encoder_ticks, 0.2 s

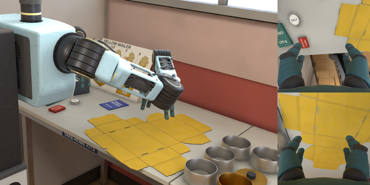R joints 59 30 -61 84 62 -98 -44, 524 -156 938, 0 0 -100, 2 100 0, 110, tips 19 -63 131, 19 63 131, -19 63 131, -19 -63 131. L joints 33 39 -25 102 51 -113 114, 473 282 961, 0 0 -100, -9 -100 0, 108, tips 19 62 131, 19 -63 131, -19 -63 131, -19 63 131. Torso joints 760. Base. Camera -592 -978 1520, 72 60 -35, 65 -76 6
2715,2391,1355,3003,2752,933,1545,110,19,-63,131,19,63,131,-19,63,131,-19,-63,131,2422,2496,1767,3207,2625,757,3344,108,19,62,131,19,-63,131,-19,-63,131,-19,63,131,760,0,0,2048

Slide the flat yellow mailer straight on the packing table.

2665,2460,1368,2984,2716,1043,1525,104,19,-60,131,19,61,131,-19,61,131,-19,-61,131,2536,2500,1598,3131,2681,841,3088,88,19,50,131,19,-51,131,-19,-51,131,-19,51,131,760,0,0,2048
